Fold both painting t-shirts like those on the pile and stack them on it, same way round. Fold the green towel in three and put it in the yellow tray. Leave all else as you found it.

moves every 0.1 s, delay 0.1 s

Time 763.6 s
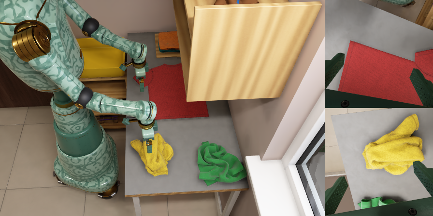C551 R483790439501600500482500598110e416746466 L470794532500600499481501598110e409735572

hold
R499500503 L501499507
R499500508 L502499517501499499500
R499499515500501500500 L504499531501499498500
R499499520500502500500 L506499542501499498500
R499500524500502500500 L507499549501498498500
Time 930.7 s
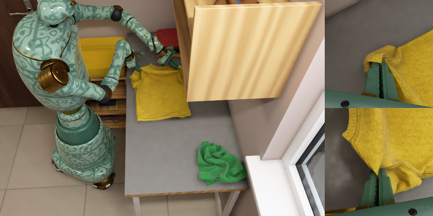C551 R465827589537592512508509401003e422797517 L523827592567571480446529421002e431765645

R496520505e500501499 L496520505500498502500
R496520505e500501500 L496519505499498502500
R496519505e500500500 L496519504499498502500
R496515504e500500500 L496516503500498501500
R497510502e501500500 L497511502500498501500
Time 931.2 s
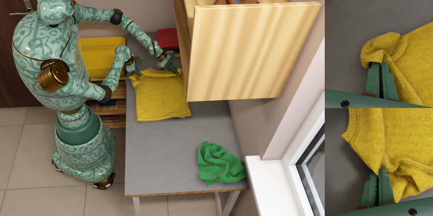C551 R464838592537592512507510401003e422797517 L522838595565574482448526419002e431770643

R498505501e501500500
L499501500
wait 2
L500500500
hold
R500500500
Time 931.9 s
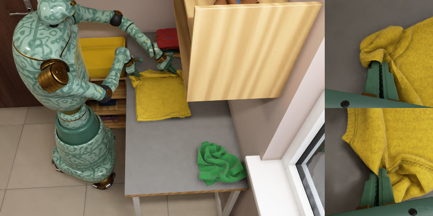C551 R463841592537592512507510401003e422797516 L521841595565574483449525418002e430771642

R500500500500501500500
hold
hold
hold
R500498502502499498500 L500498502
R500497505504499497500 L500496504
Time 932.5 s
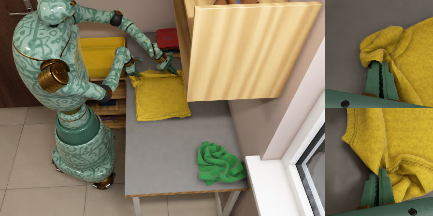C551 R463841592537592512507510401003e422797517 L521841595565574483449525418002e430771642

R500496508506500495500 L499495507
R500495511508499493500e496504496 L499496509
R500496512508499492500e496505495 L500497510
R500498512508499492500e494506496 L501497510
R499500511507499491500e495505496 L500499510
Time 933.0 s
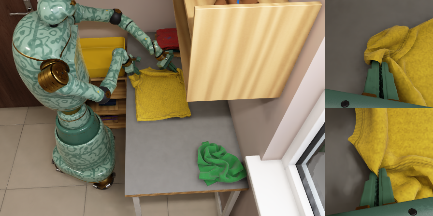C551 R463839597546586522510520402003e420799515 L521839599565574483449525418002e429769644

R499500511507499490500e498502496 L500501510
R499503510506500490500e497502498 L500503509
R499504509505500491500e498502500 L500504507
R498504508504500494500 L500504505
R499503505503499496500e501499500 L500503504
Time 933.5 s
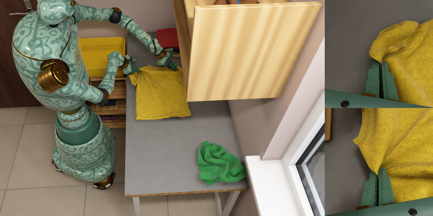C551 R463840603560574531514528405003e418800514 L521840604565574483449525418002e429769646

R499502502e503498499
L500500500
hold
hold
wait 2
R500499500500500500525 L500500500500500500525
